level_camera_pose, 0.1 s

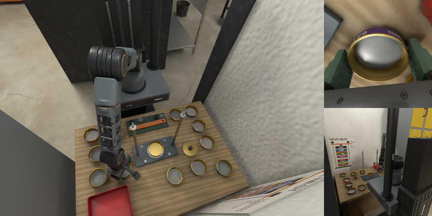R -127 782 175, 9 100 -3, -36 0 -93, 82. Base. Camera 807, 6 82 57, 100 -8 0
R468695294509600497464500407082 B500500500

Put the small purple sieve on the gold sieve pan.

R468695294509600497464500407045
